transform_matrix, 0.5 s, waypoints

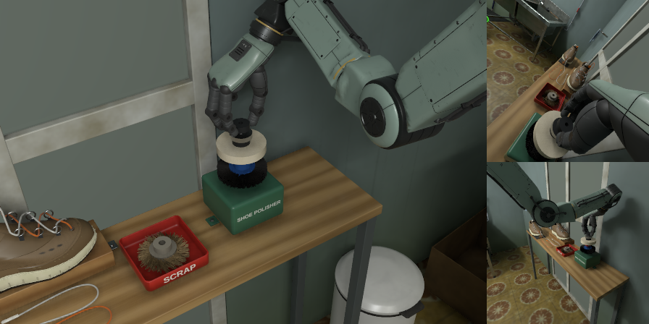R 640 14 225, 0 0 -100, 8 100 0, 30, tips 19 29 149, 31 77 151, 8 78 151, -13 48 80. Camera -111 525 827, 65 -45 -61, -58 -82 -2
matrix: -0.996 0.085 -0.003 0.640 0.085 0.996 0.001 0.014 0.003 0.001 -1.000 0.225; gripper: 0.030; thumb: 0.019 0.029 0.149; index: 0.031 0.077 0.151; middle: 0.008 0.078 0.151; ring: -0.013 0.048 0.080

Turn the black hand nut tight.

matrix: -0.828 0.560 0.003 0.639 0.560 0.828 0.002 0.013 -0.001 0.003 -1.000 0.225; gripper: 0.012; thumb: 0.022 0.051 0.143; index: 0.030 0.068 0.147; middle: 0.007 0.069 0.147; ring: -0.013 0.048 0.073
